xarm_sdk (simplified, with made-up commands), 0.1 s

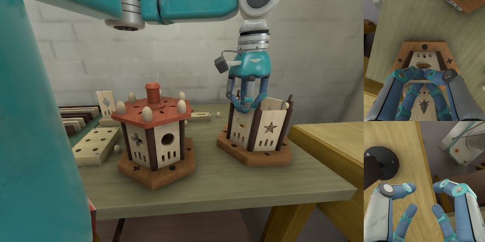R 421 -284 235, -1 -1 -100, 5 100 -1, 39, tips 0 -26 123, 26 0 123, 0 26 123, -26 0 123. L 483 241 133, 3 -3 -100, -62 79 -4, 5, tips 0 9 122, 10 0 122, 0 -9 123, -10 0 123. Base. Head 52 24. Camera 155 72 254, 56 72 -42, 78 -62 -2
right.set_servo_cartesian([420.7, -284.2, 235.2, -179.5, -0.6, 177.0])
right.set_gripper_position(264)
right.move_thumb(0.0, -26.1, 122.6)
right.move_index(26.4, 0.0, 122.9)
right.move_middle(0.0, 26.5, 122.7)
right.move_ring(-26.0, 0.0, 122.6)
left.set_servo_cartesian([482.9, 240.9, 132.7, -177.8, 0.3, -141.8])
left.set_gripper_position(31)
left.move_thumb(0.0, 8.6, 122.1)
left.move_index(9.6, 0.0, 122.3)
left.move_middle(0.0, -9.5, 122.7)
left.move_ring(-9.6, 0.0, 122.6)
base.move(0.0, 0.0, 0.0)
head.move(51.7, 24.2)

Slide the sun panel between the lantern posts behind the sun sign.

right.set_servo_cartesian([421.1, -284.0, 235.1, -179.5, -0.5, 177.0])
right.set_gripper_position(263)
right.move_thumb(0.0, -26.2, 122.6)
right.move_index(25.8, 0.0, 122.9)
right.move_middle(0.0, 26.1, 122.7)
right.move_ring(-26.1, 0.0, 122.6)
left.set_servo_cartesian([482.6, 241.0, 132.1, -177.9, 0.2, -141.8])
left.set_gripper_position(0)
left.move_thumb(0.0, 2.6, 119.1)
left.move_index(0.6, 0.0, 117.3)
left.move_middle(0.0, 0.5, 117.7)
left.move_ring(-0.6, 0.0, 117.6)
